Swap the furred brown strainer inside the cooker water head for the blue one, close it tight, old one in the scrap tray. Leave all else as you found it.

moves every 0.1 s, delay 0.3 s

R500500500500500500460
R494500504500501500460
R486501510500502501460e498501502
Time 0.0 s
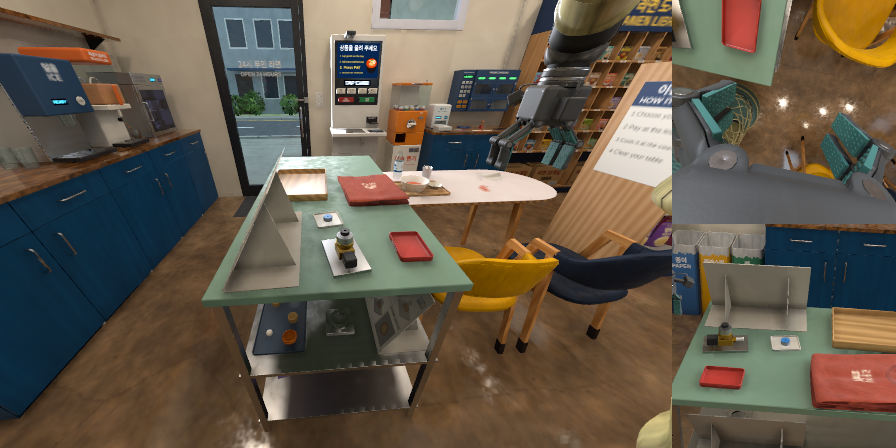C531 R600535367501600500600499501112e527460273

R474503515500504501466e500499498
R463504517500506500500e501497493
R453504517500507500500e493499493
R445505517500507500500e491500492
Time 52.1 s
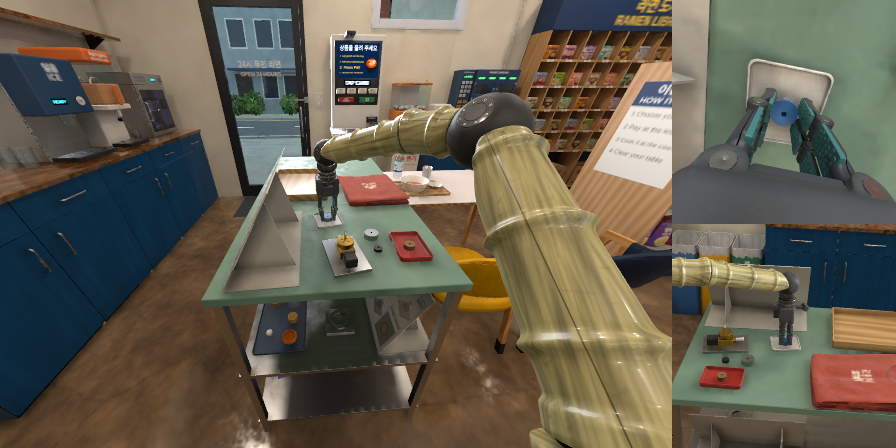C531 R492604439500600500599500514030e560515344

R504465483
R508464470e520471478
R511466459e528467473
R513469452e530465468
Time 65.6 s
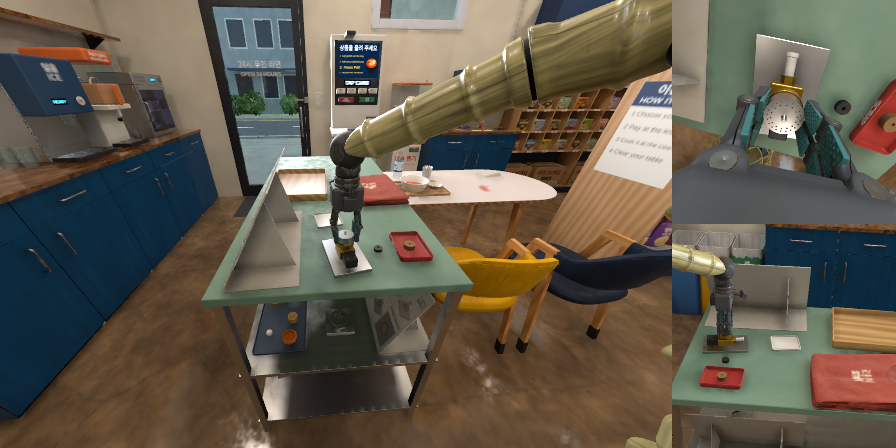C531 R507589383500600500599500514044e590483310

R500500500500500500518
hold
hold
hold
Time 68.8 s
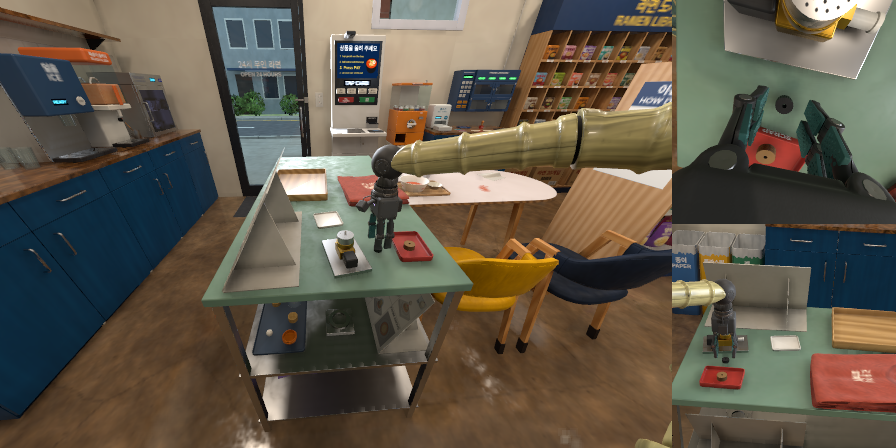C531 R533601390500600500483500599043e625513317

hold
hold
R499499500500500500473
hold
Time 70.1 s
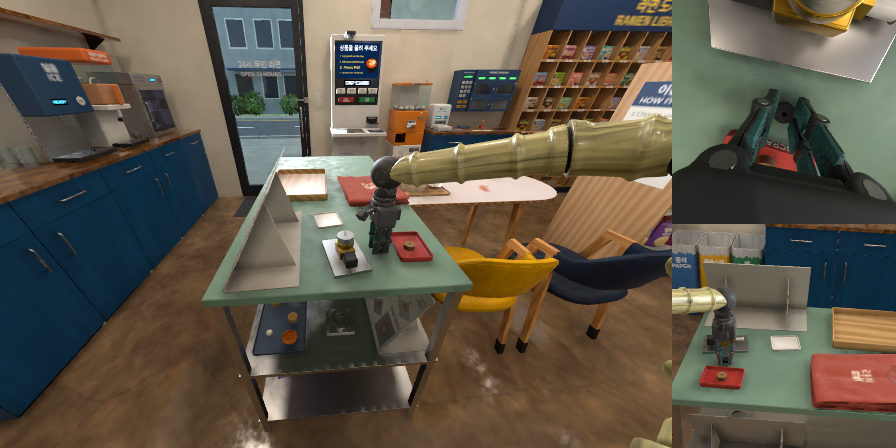C531 R533603390500600500483500599023e625513317

R483456495500462499500e494497502
R473457493500458499500e488495505
R466462491500457499500e483495509
R463472490500458500500e480497513
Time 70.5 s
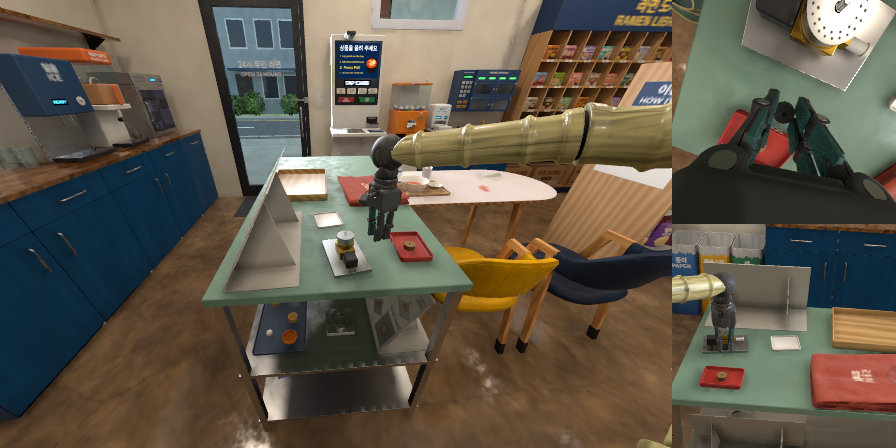C531 R530587389499600500452500588023e624511316

R463482490499458500500e481501515
R468496491499458500500e484508517
R474508493500459500500e489513517
R484517496500467500500e495515514
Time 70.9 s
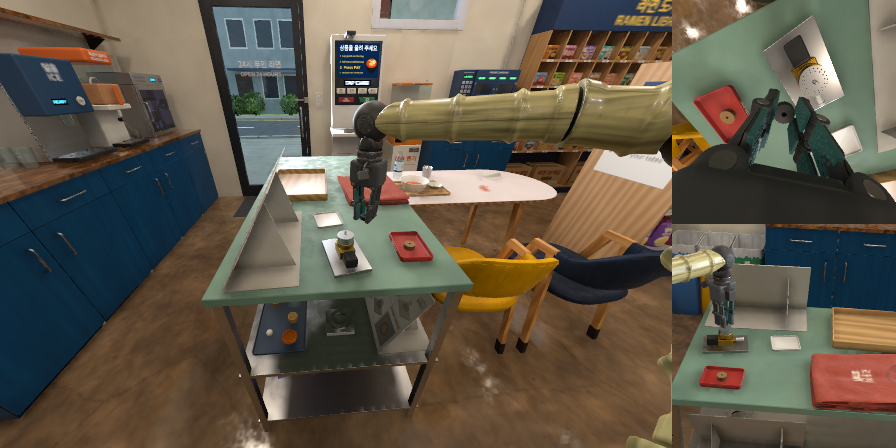C531 R516572386500600500409500542023e617510321

R493518499500476500500e500514510
R498514499500487501500e503511506
R500509499
R500504500
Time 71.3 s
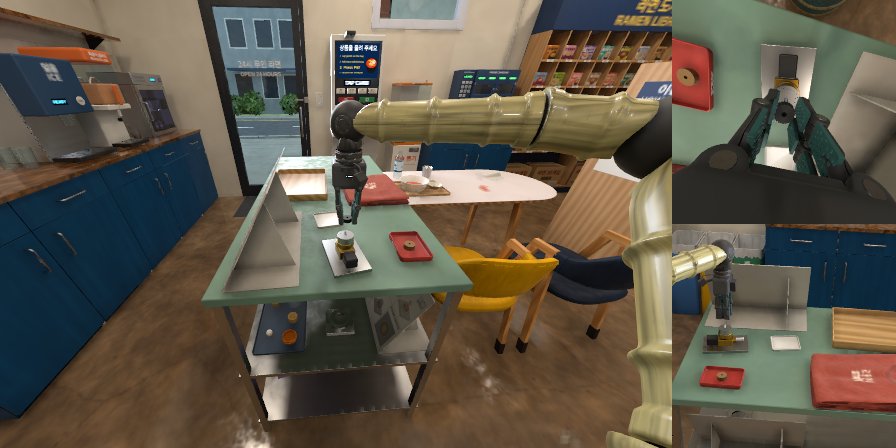C531 R507576383501600500401501488023e614515328

hold
R500500500
hold
hold
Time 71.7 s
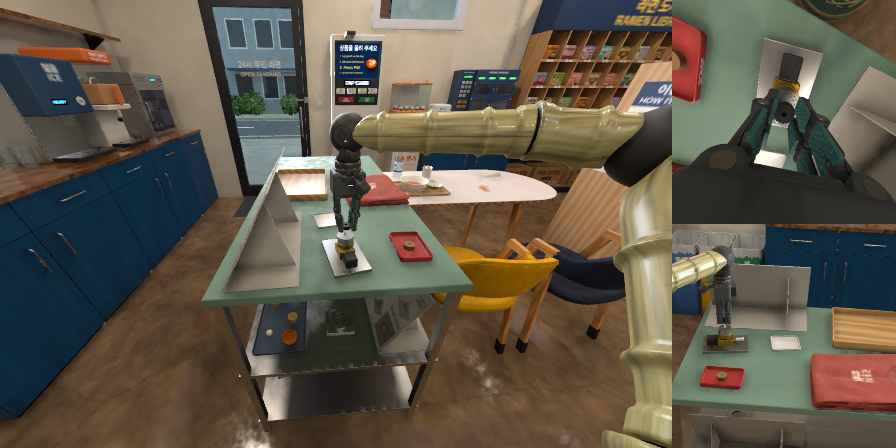C531 R506580383500600500402500481023e614517328

R499501500
R499503500
R500505500
R500505500
R500505500
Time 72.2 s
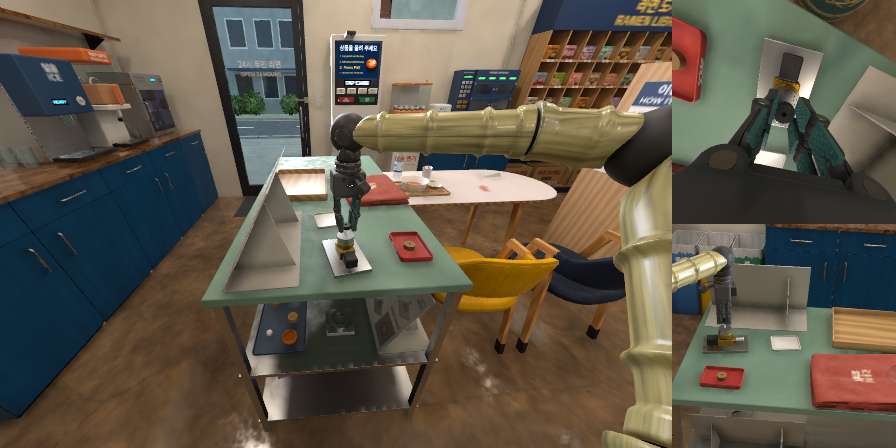C531 R506580383500600500402500481023e614517328

R499505500
R499506500
R500507500
R500505500
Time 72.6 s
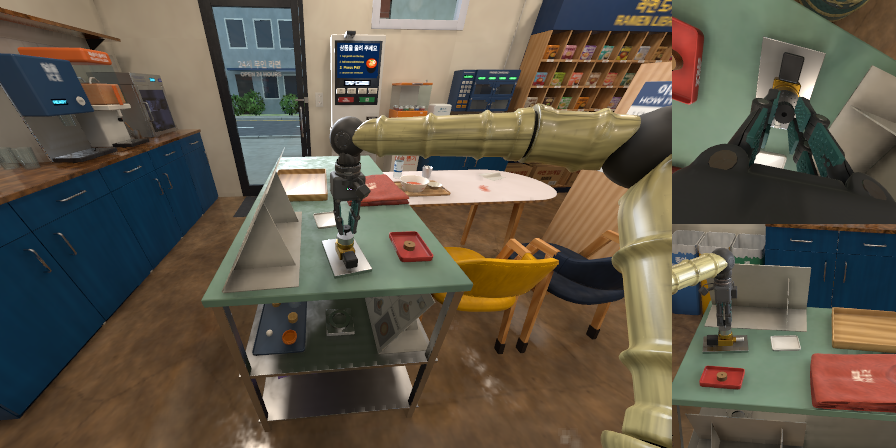C531 R506582383500600500402500481023e615518329

hold
hold
R500501499500522499500e497494497
R500501500500545500500
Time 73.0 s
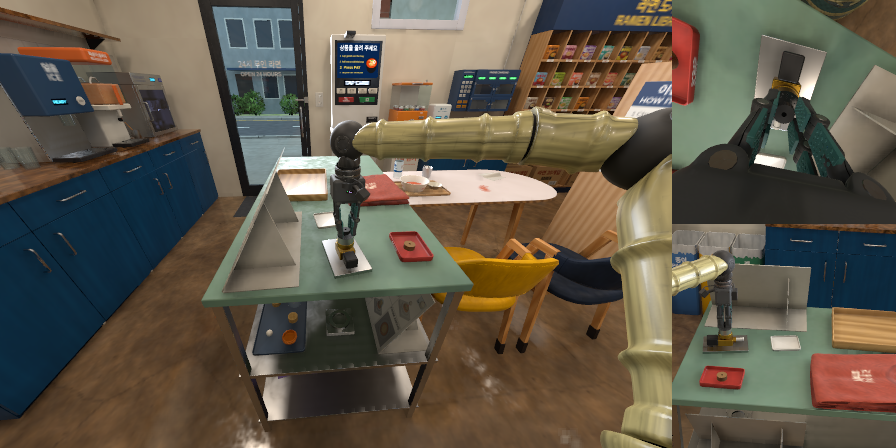C531 R506584383499600500402499481023e615518329

R499500500500554500500e492480491
R499500500499554500500
R499500500499554500500e490478490
R499500500500555500500
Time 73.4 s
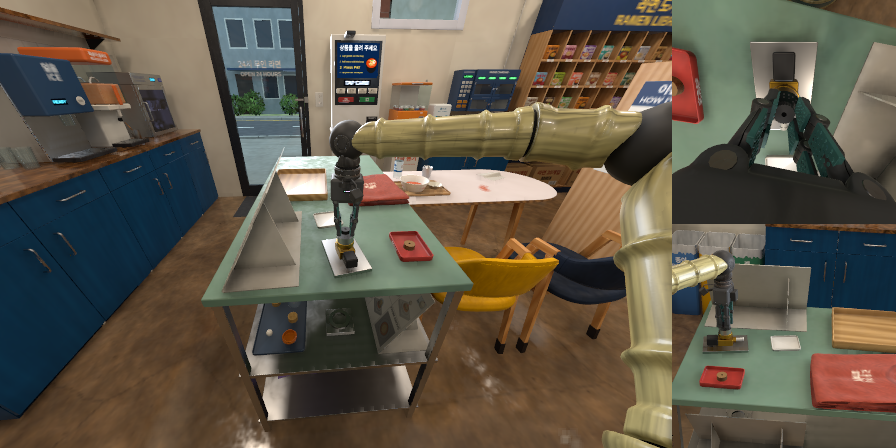C531 R506583383500600500403499523023e613513327

R499500500500555500500e488477488
R499500500500555500500
R499500500500556500500e484476487
R499500501500557500500
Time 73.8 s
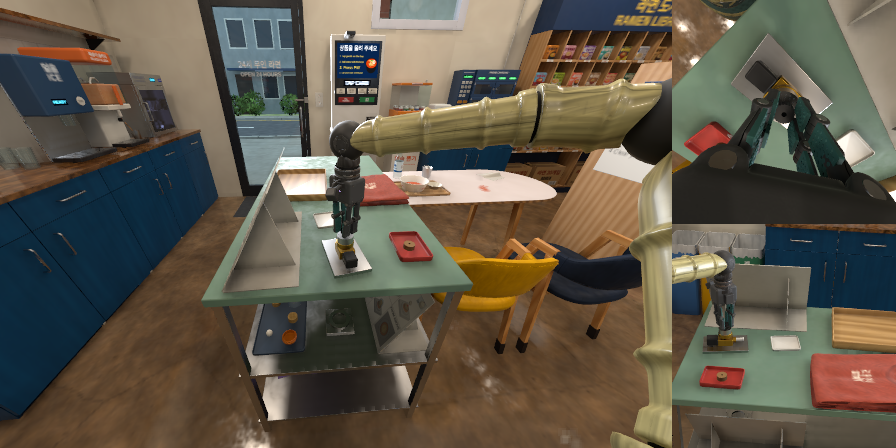C531 R506584383500600500451500587023e608503322

R498500501500557500500e480474485
R498500501500558500500
R498500501500559501500e475473483
R498500501500560500500
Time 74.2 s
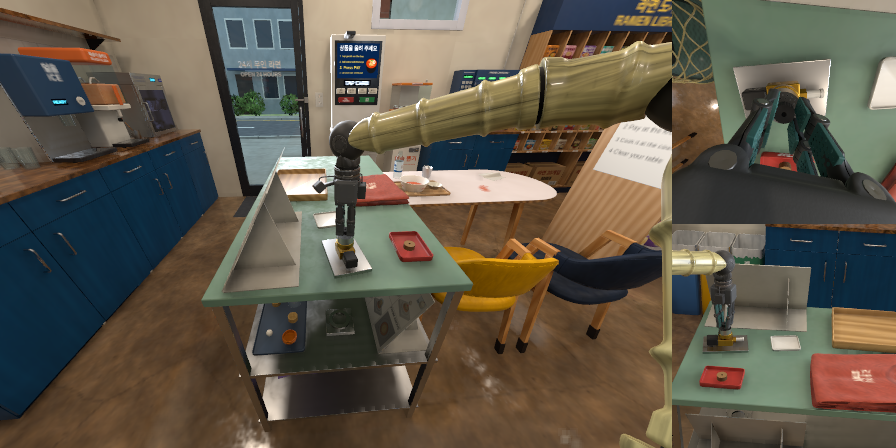C531 R506584383500600500533500595023e600492315

R498500501500560500500e469474481
R498501501500560501500
R499501501500559501500
R498501501500559500500e460476479
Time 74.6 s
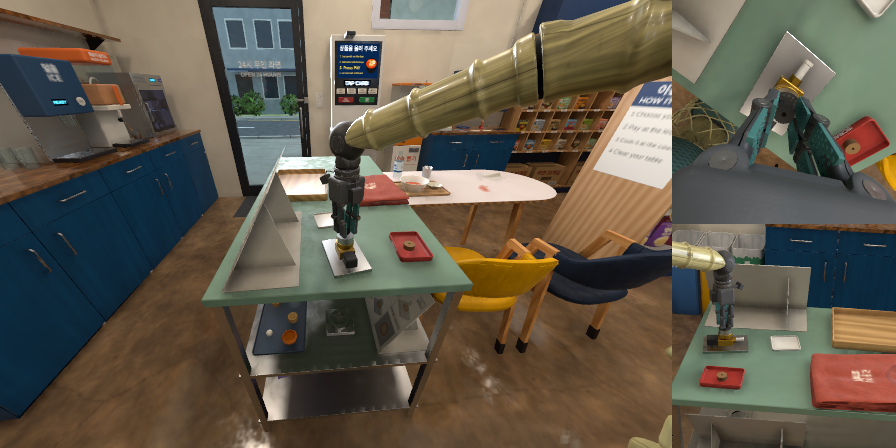C531 R506584384500600500594500534023e588480307

R498501501500560500500
R498501501500560500500e453480478
R498501500500559500500
R498501500500559500500e448486478
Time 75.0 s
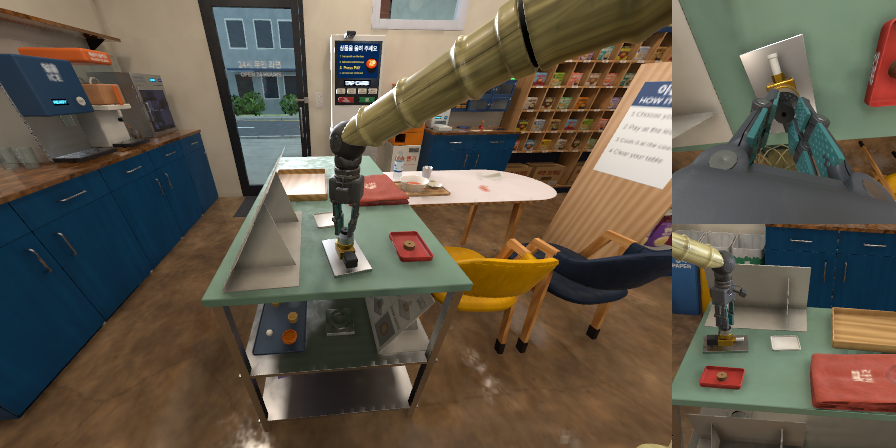C531 R507584384500600500586500448023e572470298

R498501500500559499500e446489480
R498501500500560499500
R498501500500552500500
R498501500500530499500e471500491
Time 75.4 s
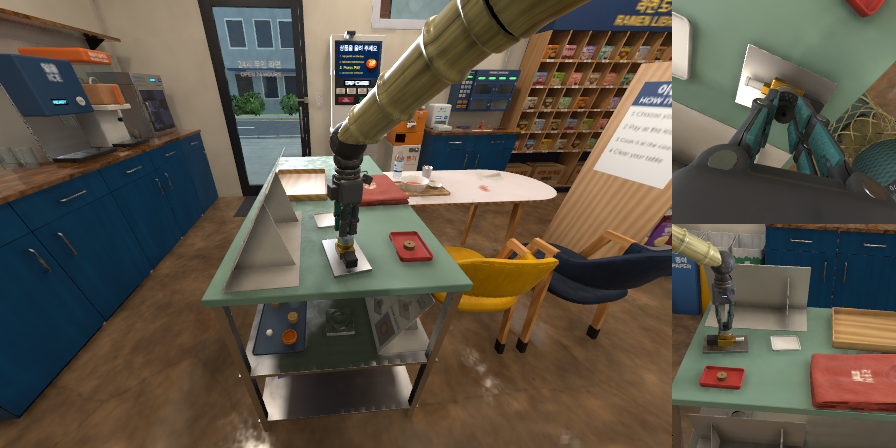C531 R507584384499600500513500401023e550464289

R498501500500510499515
R498501500500500500500
R499501500500490500500
R500500499500468500500
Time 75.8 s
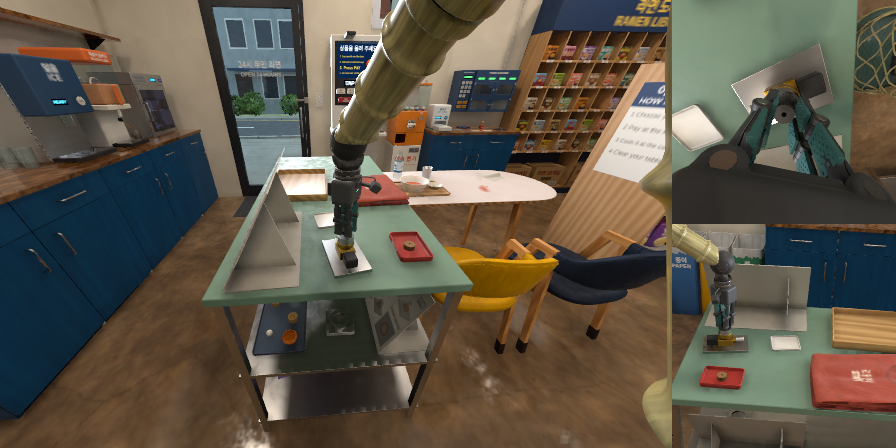C531 R507584384500600500454500411023e537463285

R501499499500449500500
R501500500500441500500e555507520
R500500501500440500500
R500500501500441500500e553515523
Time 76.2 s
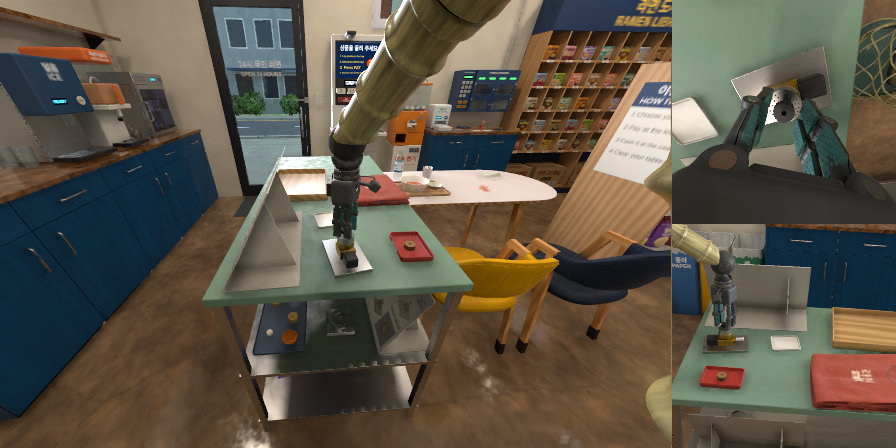C531 R507584383500600500484500401038e548463288

R500500501500441500500
R500500500500441500500e547521523
R499500500500441500500
R500500500500441500500e540525523
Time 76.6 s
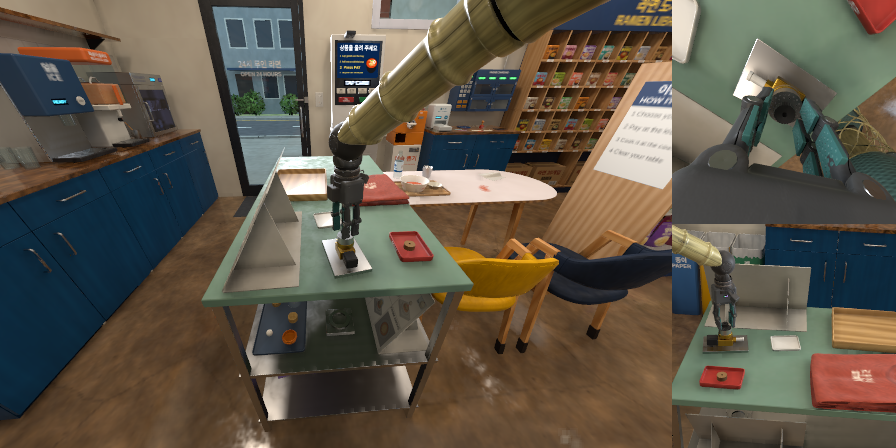C531 R507584384500600500567500426038e570469297

R499500501500441500500
R500500501500441500500e534528522
R499500500500440499500e532529522
R499500499500441500500
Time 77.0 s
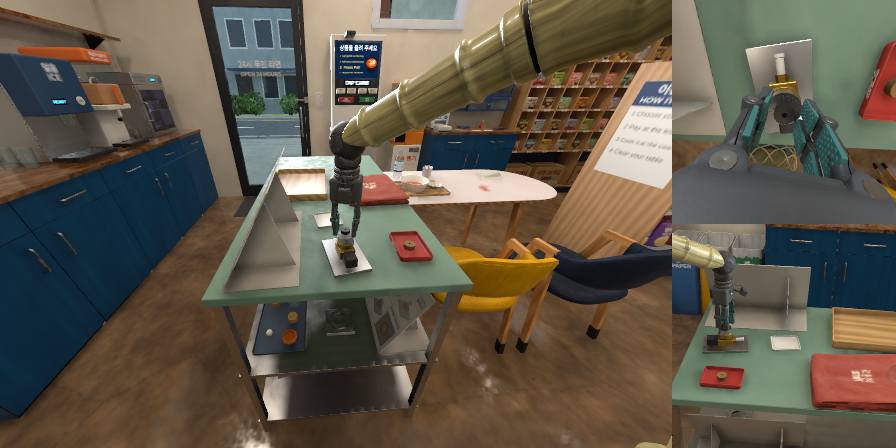C531 R506584384500600500600500506038e588480307

R499501499500441500500e525528519
R500501500500442500500
R500501500500443500500e519527516
R499500499500444500500
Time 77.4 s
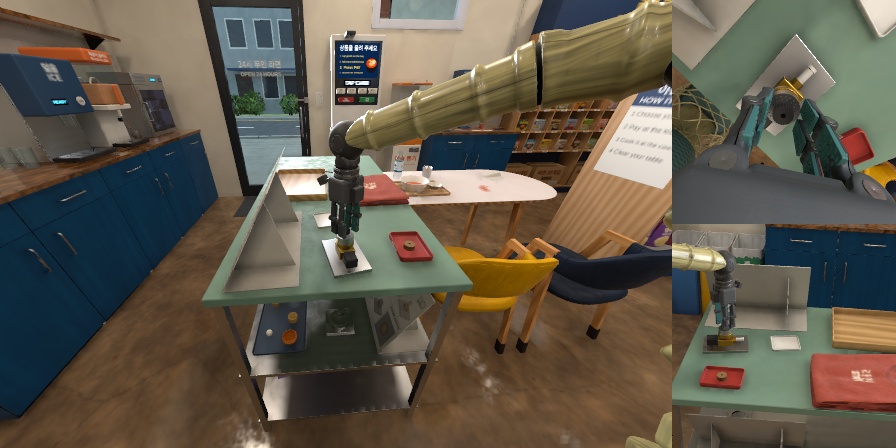C531 R506584384500600500558500581038e600492315

R499500499500444499500e515526514
R499500499500445499500
R500501500500446500500e512524512
R500500499500446500500
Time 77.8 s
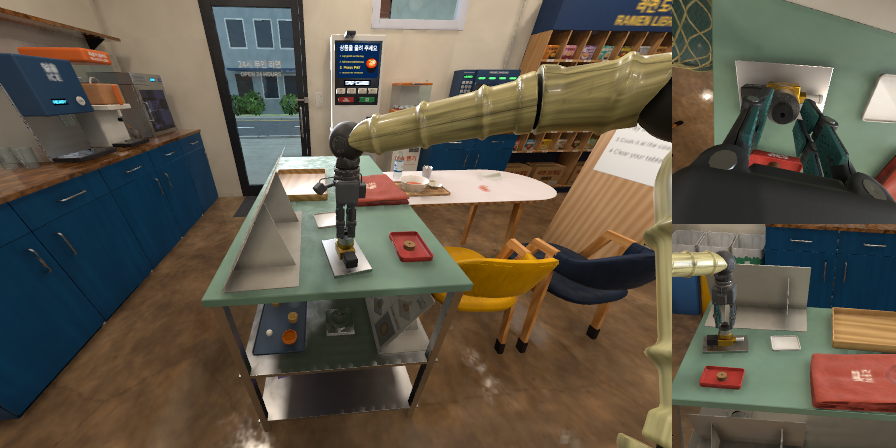C531 R506584383500600500476500597038e607503322

R500500499500446500500e510522511
R500500499500446500500
R500501500500446500500e508522510
R500500500500456499500
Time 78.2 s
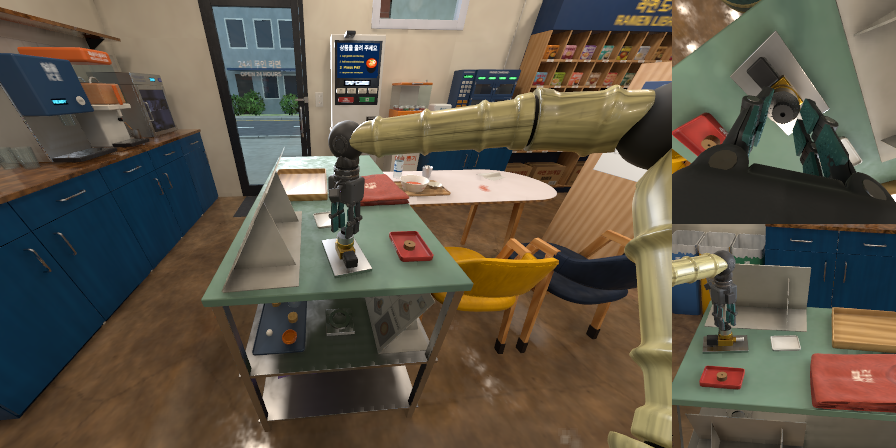C531 R506584383500600500413500549038e612512326

R500500500500477500500
R499500499500494500500
hold
hold
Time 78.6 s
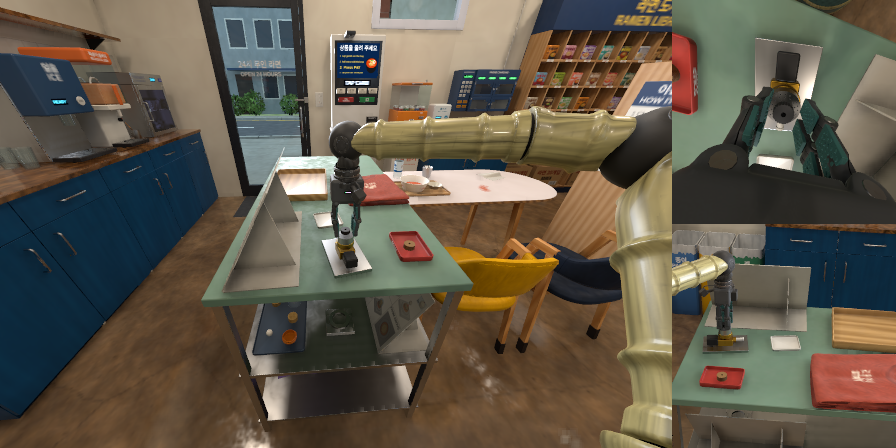C531 R506584383500600500402500482038e614519329

hold
R500499500500500500478
R500499500500504500500
R500500500500523500500e498493497
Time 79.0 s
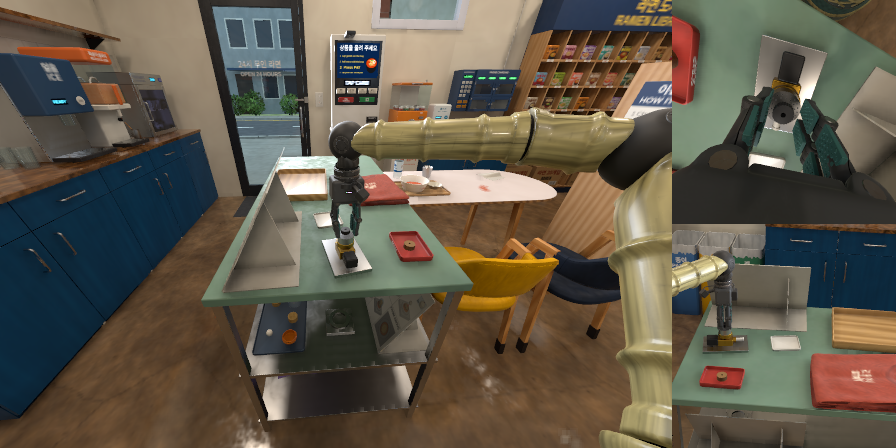C531 R506584383500600500402500480038e614519329

R499500500500544500500
R499500500500553500500e493481492
R499500500500554501500
R499500501500554501490e491480490
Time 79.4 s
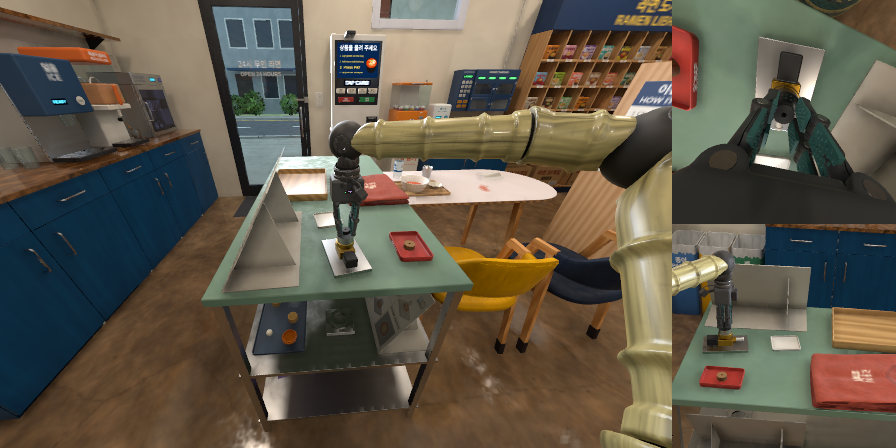C531 R506584383500600500400500503023e613515328

R498500501500554500500
R498500501500555500500e489478489
R498500501500556500500
R499500501500556500500e485476487
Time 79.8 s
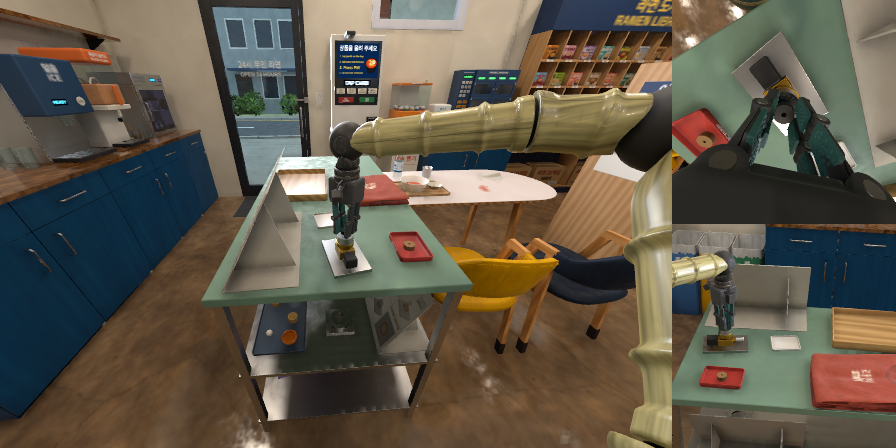C531 R506584383500600499434500575023e609506324

R499500501500556500500
R499500501500557500500e482475485
R499500501500557500500
R499500501500557500500e477474483
